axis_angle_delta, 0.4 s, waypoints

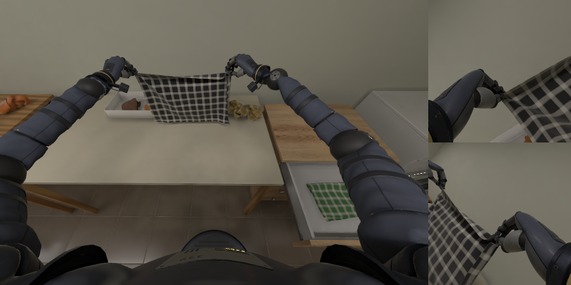R 770 -69 1157, 56 52 -64, 47 44 77, 0, tips 16 47 121, 20 59 126, 4 55 124, -13 52 122, -28 54 109. L 772 363 1155, 76 -12 -64, -63 10 -77, 0, tips 15 -47 123, 22 -53 126, 4 -45 124, -13 -47 121, -28 -49 109. Base. Head 0 52. Camera 126 0 1468, 62 0 -79, 0 -100 0

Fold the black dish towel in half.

right position: -0.4 -0.1 -2.8; rotation: -0.45 0.44 0.78 1.2; thumb: 0.4 2.8 -1.7; index: 0.0 -2.3 -1.0; middle: 0.1 -0.8 -0.4; ring: 0.0 0.0 0.0; little: 0.0 0.0 0.0
left position: -0.4 0.1 -2.7; rotation: 0.07 0.02 1.00 2.1; thumb: 0.5 -3.4 -2.1; index: -0.3 2.5 -1.3; middle: 0.1 0.9 -0.5; ring: 0.0 0.0 0.0; little: 0.0 0.0 0.0
base: 0.0 0.0 0.0
head: 0.0 0.1
